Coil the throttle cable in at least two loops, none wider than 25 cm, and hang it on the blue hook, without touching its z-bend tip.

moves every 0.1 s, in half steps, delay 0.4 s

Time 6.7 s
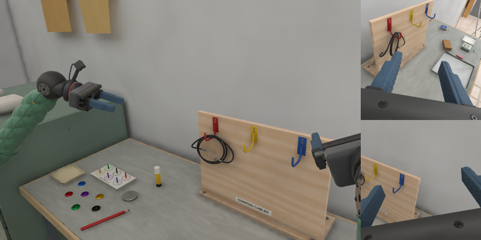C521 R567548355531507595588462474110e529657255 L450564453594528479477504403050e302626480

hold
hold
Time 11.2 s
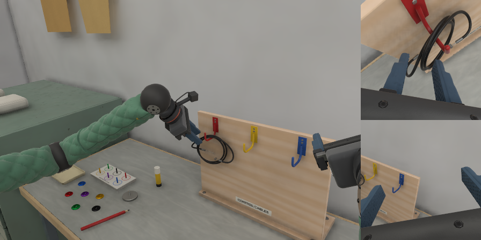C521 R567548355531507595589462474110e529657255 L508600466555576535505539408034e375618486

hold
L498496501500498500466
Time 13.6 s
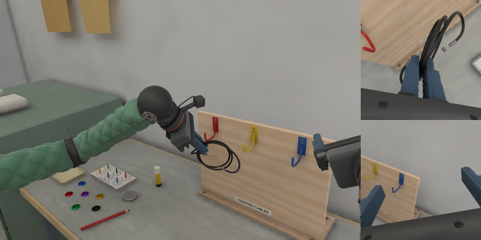C521 R568548355531507595589462474110e530657255 L513594432556577531499538407008e392612482

L573498431498508501500
L573498440498508499500
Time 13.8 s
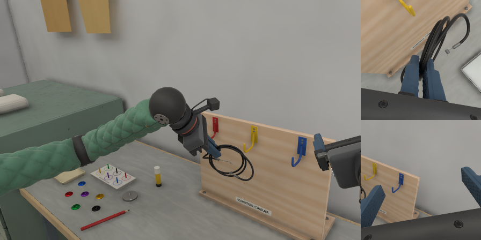C521 R568548355531507595589462474110e530657255 L521594425556578529497537407008e401609479

L571498455498506499500
L566498483498504501500
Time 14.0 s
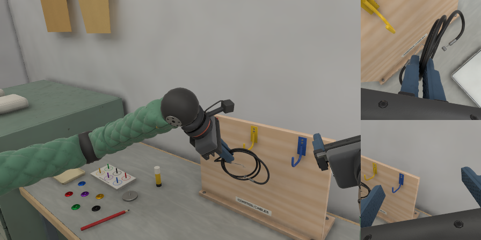C521 R567548355531507595589462474110e529657255 L529593417556578527494537407008e409605476

L556498510500504500500
L540498525
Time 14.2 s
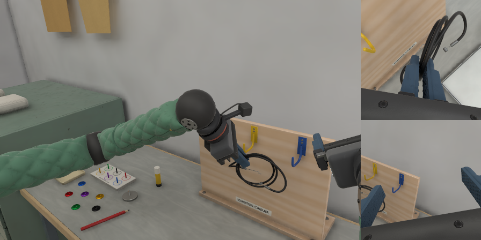C521 R567548355531507595589462474110e529657255 L540594408557579524490536407008e421604468

L524498527
L509496518499500498500
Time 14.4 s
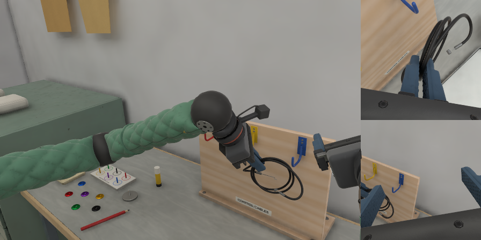C521 R567548355531507595589462474110e529657255 L546594405557579523489535407008e425603466

hold
L498496501
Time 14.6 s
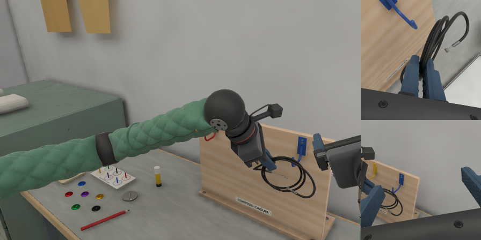C521 R567548355531507595589462474110e530657255 L552594407556579523488535407008e428602464

hold
hold
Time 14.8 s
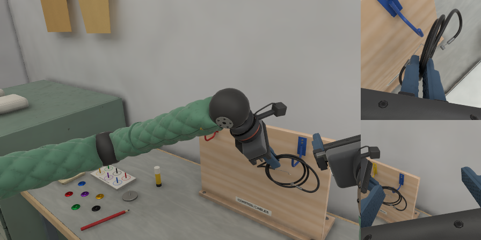C521 R567548355531507595589462474110e530657255 L554594410557579522488535407008e428601463

hold
R496496501 L505496513
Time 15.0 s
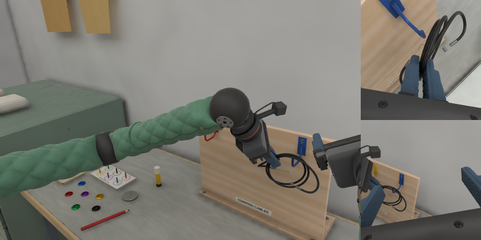C521 R567548355531507595589462474110e530657255 L554594410557579522488535407008e428601463

L519496526
L526496535
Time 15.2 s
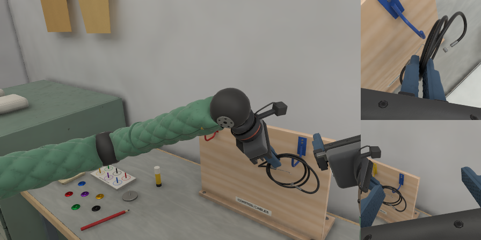C521 R567548355531507595589462474110e529657255 L555594410557579523488535407008e428601463

L526498535
L522506527
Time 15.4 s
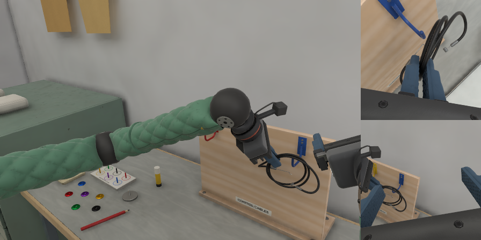C521 R567548355531507595589462474110e530657255 L555594411557579523488535407008e428601463

L513516519
L505524511
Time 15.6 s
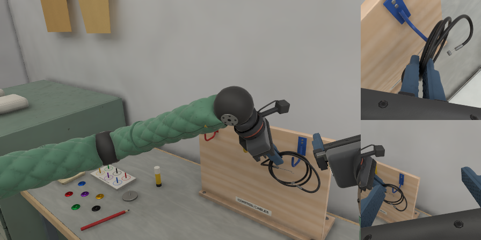C521 R567548355531507595589462474110e530657255 L558594414557579522488535407008e429601463

L499530504
L496532501
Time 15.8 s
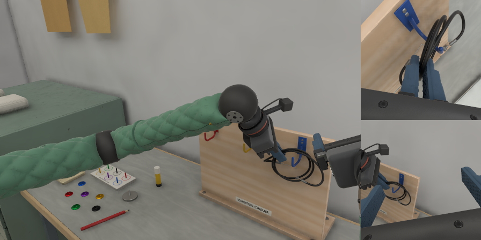C521 R567548355531507595589462474110e530657255 L561595417557579522488535407008e429600463

L496526499
L498512499
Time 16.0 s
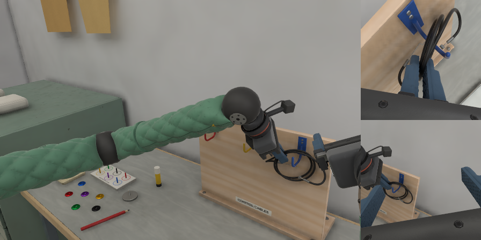C521 R567548355531507595589462474110e530657255 L562597419557579522488535407008e429601463

hold
hold
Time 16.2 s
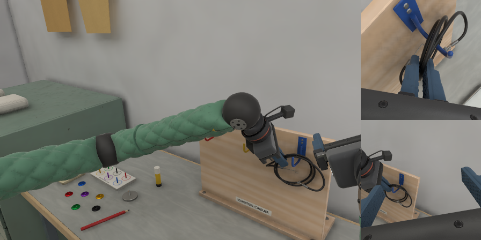C521 R567548355531507595589462474110e530657255 L563601419557579523488535407008e428603463

L496496499
L496496499500500500523
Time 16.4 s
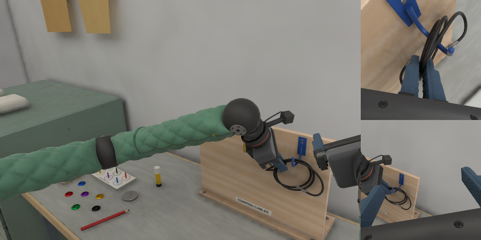C521 R567548355531507595589462474110e530657255 L563604419557579523488535407008e427605463

Le506512492
hold
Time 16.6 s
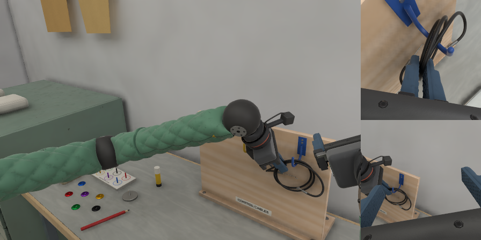C521 R567548355531507595589462474110e529657255 L563604419557579523488535407008e427605463

hold
hold
hold
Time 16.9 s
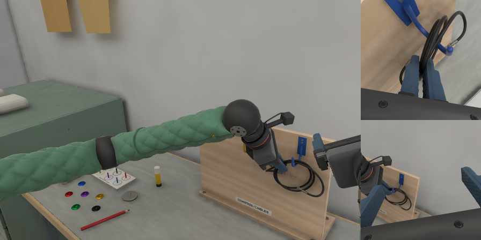C521 R567548355531507595589462474110e529657255 L562604419557579523488535407008e427605463

L494494500
L484478496
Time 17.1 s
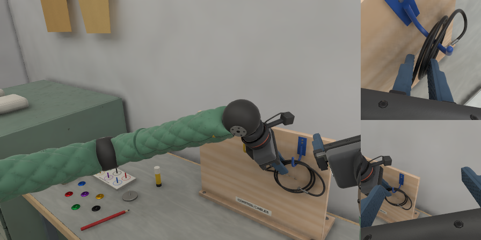C521 R567548355531507595589462474110e530657255 L563604419557579523488535407031e428606463

L471460491
L461448485
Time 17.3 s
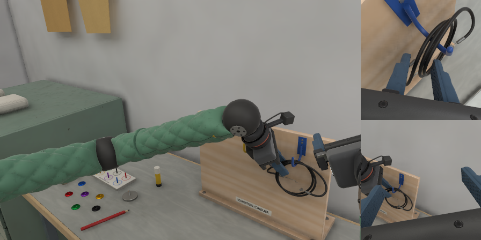C521 R567548355531507595589462474110e530657255 L563604419557579523488535407031e428606463

L460442481500500500516
L462434473
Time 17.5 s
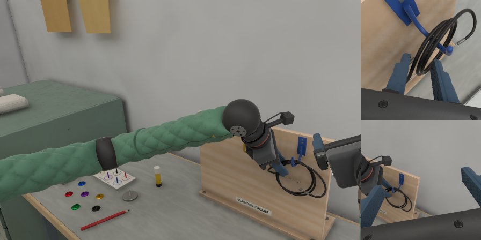C521 R567548355531507595589462474110e530657255 L562604419557579523488535407031e427605463

L463430462498500501539
L468426455
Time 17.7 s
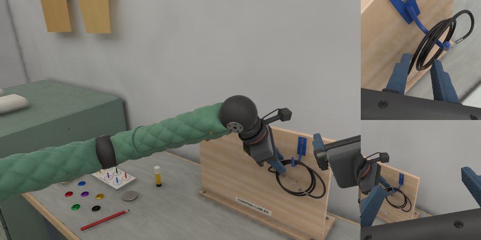C521 R567548355531507595589462474110e530657255 L559599418557579523488535407031e426603465

L471426452500500500514
L477438460
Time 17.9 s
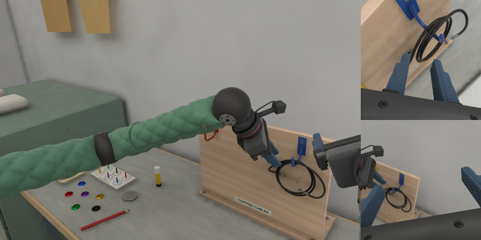C521 R567548355531507595589462474110e530657255 L555594416557579523488535407031e426601465

L482458472
L490476486
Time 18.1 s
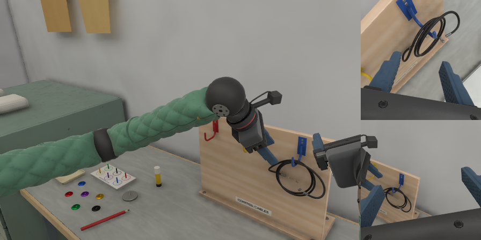C521 R567548355531507595589462474110e530657255 L552587412557579522488535407067e427598465

hold
L496498501
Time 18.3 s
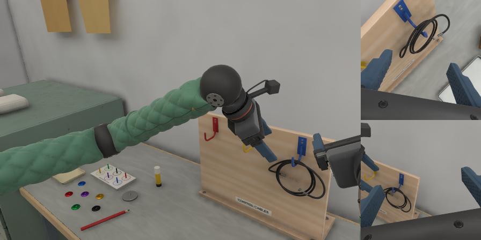C521 R567548355531507595589462474110e530657255 L549579407557579522488535407081e430593464

hold
hold
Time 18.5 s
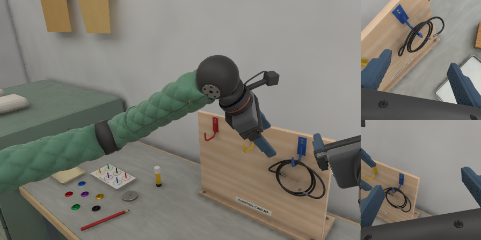C521 R567548355531507595589462474110e530657255 L547575404557579522488535407081e431590463

hold
hold
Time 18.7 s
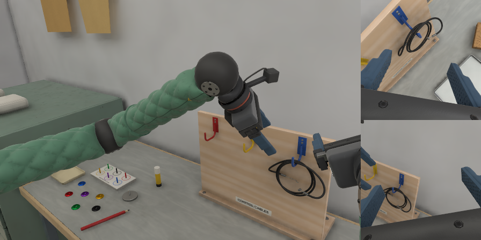C521 R567548355531507595589462474110e530657255 L547574403557579522488535407081e431590463

hold
hold
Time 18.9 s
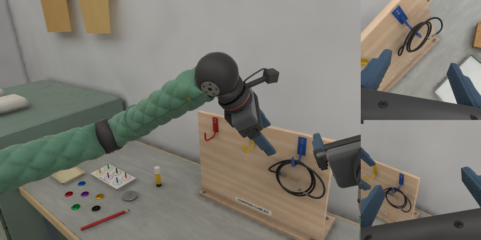C521 R567548355531507595589462474110e530657255 L547574403557579522488535407081e431590463

hold
hold
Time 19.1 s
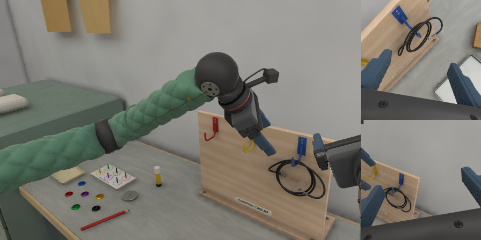C521 R567548355531507595589462474110e530657255 L547574403557579522488535407081e431590463

hold
hold
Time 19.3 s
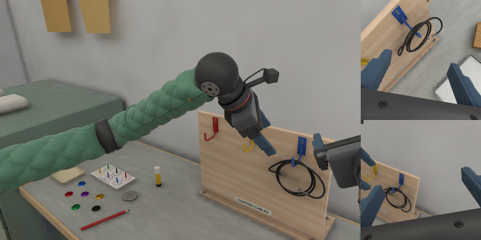C521 R567548355531507595589462474110e530657255 L547574403557579522488535407081e431590463

hold
hold
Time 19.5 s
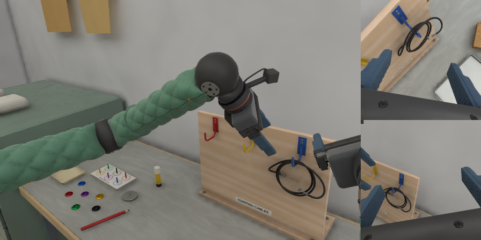C521 R567548355531507595589462474110e530657255 L547574403557579522488535407081e431590463

done
